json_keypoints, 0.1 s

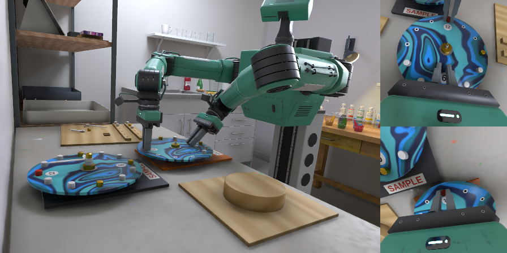R 651 21 52, 0 1 -100, -8 -100 -1, 12. L 478 16 52, 69 0 -72, 0 -100 0, 13. Base. Camera 962 799 292, -51 -84 -19, -86 50 8
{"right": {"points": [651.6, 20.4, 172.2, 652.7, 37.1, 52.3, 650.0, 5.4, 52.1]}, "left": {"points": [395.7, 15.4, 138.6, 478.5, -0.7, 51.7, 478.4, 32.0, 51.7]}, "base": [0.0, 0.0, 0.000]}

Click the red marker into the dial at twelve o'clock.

{"right": {"points": [652.7, 20.4, 174.2, 653.5, 31.3, 54.3, 651.8, 11.4, 54.1]}, "left": {"points": [397.9, 16.3, 129.0, 478.3, 0.5, 39.8, 478.3, 33.2, 40.0]}, "base": [0.2, -0.1, 0.000]}
